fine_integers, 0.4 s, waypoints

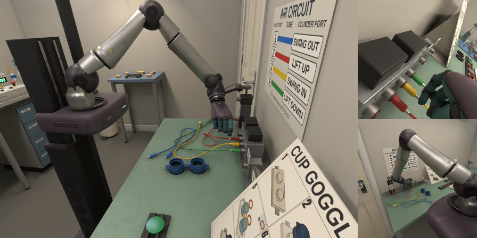R 601 64 63, 10 -17 -98, 25 -95 19, 14, tips 17 27 106, 17 68 107, 7 43 70, -10 40 61, -22 40 55. Base. Camera 584 -603 454, -23 87 -43, 97 22 -7
60067,6378,6274,29354,3873,1145,1356,1700,2686,10578,1718,6790,10749,657,4294,7031,-987,4039,6082,-2191,3999,5490,0,0,0

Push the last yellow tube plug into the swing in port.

52081,13215,7015,28333,11181,1209,1419,1713,2643,10587,1711,6814,10742,657,4371,7349,-987,4139,6482,-2135,3861,5892,-15,-8,0
